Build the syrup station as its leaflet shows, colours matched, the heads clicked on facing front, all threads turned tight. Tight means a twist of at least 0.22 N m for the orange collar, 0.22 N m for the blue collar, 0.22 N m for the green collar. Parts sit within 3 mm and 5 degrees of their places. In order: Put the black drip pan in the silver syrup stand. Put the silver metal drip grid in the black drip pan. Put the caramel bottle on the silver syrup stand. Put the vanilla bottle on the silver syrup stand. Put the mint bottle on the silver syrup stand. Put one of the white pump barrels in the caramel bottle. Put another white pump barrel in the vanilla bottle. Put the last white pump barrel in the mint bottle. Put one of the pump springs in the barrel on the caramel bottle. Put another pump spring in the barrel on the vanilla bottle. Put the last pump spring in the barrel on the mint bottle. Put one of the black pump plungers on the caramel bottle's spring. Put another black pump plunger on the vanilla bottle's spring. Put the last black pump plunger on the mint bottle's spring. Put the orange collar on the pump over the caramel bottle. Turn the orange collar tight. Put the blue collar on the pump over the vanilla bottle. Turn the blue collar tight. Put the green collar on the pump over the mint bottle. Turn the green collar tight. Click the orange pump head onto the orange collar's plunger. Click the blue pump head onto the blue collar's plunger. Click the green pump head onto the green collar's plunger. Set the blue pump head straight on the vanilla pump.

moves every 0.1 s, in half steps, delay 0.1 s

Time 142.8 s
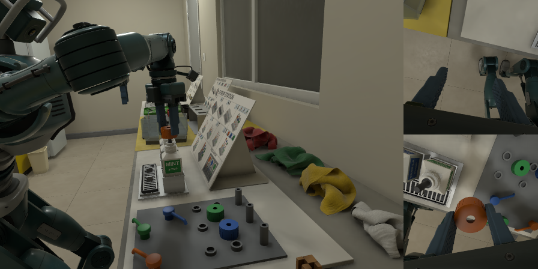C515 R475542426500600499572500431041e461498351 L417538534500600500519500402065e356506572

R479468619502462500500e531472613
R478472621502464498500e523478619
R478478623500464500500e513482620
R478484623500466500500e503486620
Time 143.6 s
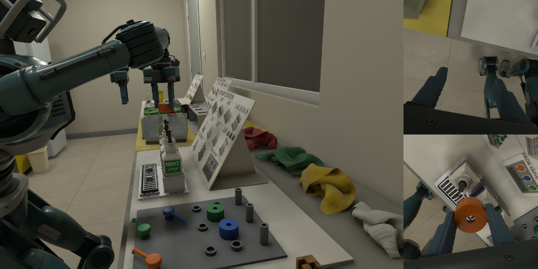C515 R466535478499600499597501476041e468490402 L417538534500600500519500402065e356506572

R499526520
R500510504500498500500
hold
hold
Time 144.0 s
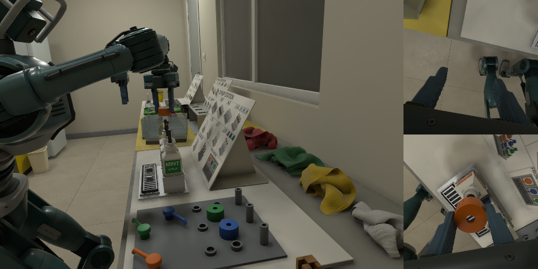C515 R466539482500600500598500480041e467492408 L417538534500600500519500402065e356506572

hold
hold
R502500498
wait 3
R500516498
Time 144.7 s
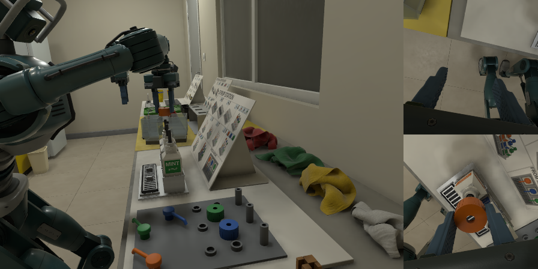C515 R466539482500600499598500479041e467492408 L417538534500600500519500402065e356506572

R498532498
R498542498
R500546500
R500546500
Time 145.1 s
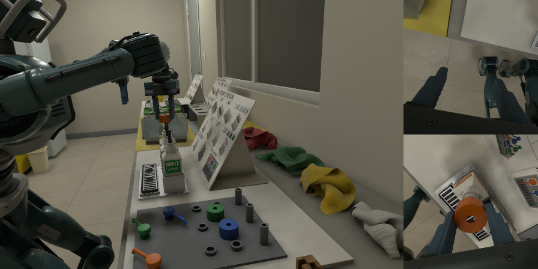C515 R466547481500600499598500479041e468495407 L417538534500600500519500402065e356506572

R500540500
R500534500502500500500
R500528500
R498516498
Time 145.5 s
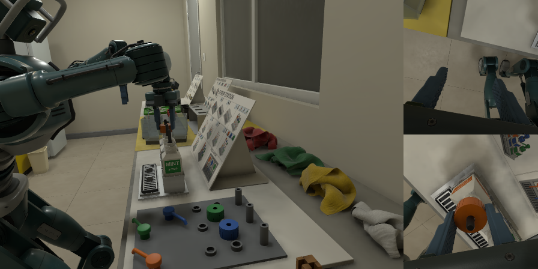C515 R466555481500600500598500479041e469500407 L417538534500600500519500402065e356506572

hold
R498502500
hold
R498502500500502502500
R498502500500512502500
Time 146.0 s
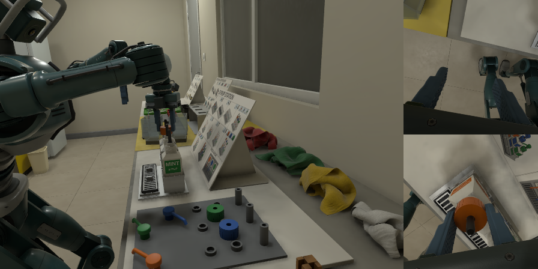C515 R466556481501600500598499479041e469501407 L417538534500600500519500402065e356506572

R498502500500528502500
R498502500500564502500e498490498
R498502500500600502500
R498504500502616502500
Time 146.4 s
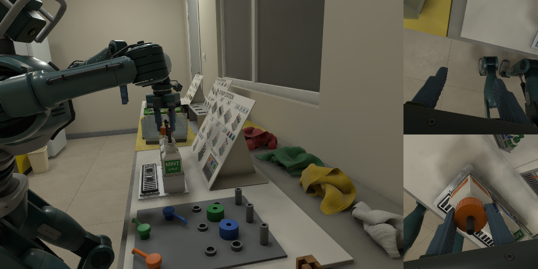C515 R466556481500600500589500455041e469500407 L417538534500600500519500402065e356506572

R498504500502618502500e496484500
R498504500502618502500
R498504500502618502500
R498504500502618502500
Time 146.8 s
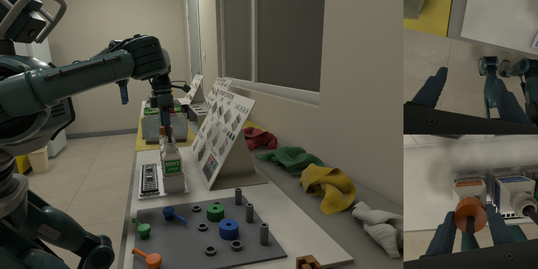C515 R466556481500600500522500402041e468496407 L417538534500600500519500402065e356506572

R498504500502618500500
R498504500502618500500e494478502
R500504500502618500500
R500504500502618500500
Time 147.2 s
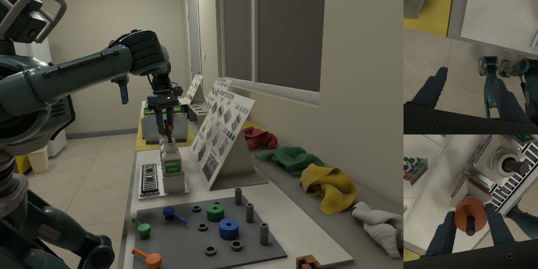C515 R466556481500600500438500422041e467493408 L417538534500600500519500402065e356506572

R500504500500618500500
R498504500500618500500e490476506
R498504500500618500500
R500504498500618500500
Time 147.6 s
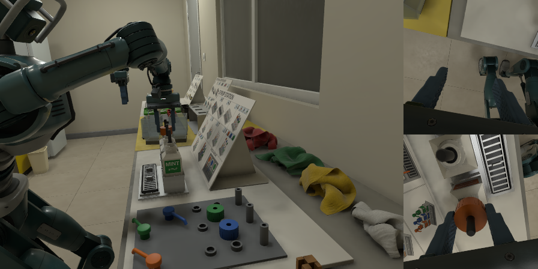C515 R466556481500600500400500499041e466488408 L417538534500600500519500402065e356506572

R500506498500618500500
R500506498500618500500e486474508
R498506498498618500500
R498506498498618500500
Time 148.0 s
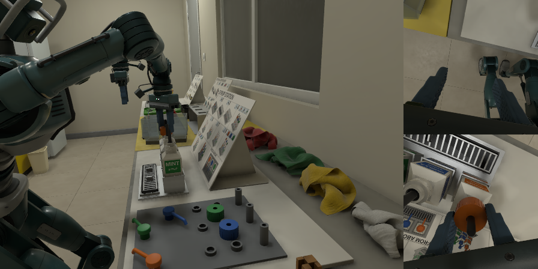C515 R466556482499600501437499577041e463484409 L417538534500600500519500402065e356506572

R498506496498618500500
R498506496498618500500
R498506496498618500500e477470517
R498506496498618500500
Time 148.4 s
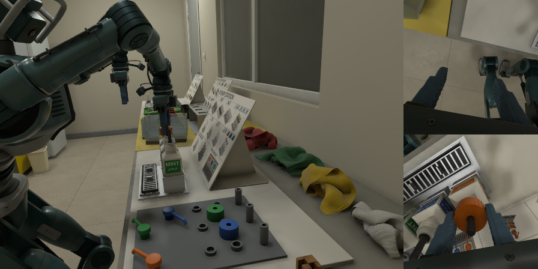C515 R466556482500600501521499598041e460478411 L417538534500600500519500402065e356506572

R498506496496614500500
R498506496496586502500
R498506496498550502510
R498506496498512502509
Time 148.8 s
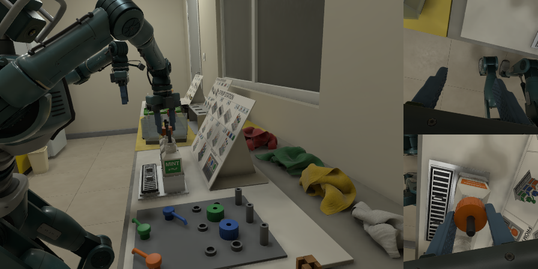C515 R466556482500600501584499554041e455472414 L417538534500600500519500402065e356506572

R500502500498478500500
R500498502498436500500
R498498500500400500500
R500500500500386500500
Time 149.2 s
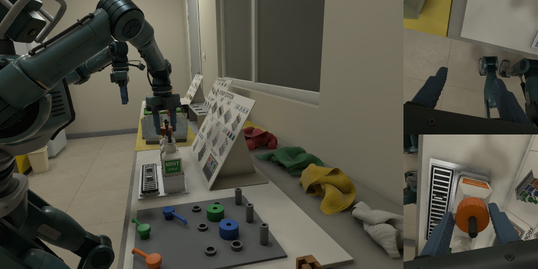C515 R466557481500600500575500566050e456474414 L417538534500600500519500402065e356506572

R500500500500382500500
R500500502500382500500
R500500502498382500500
R500500502498384500500
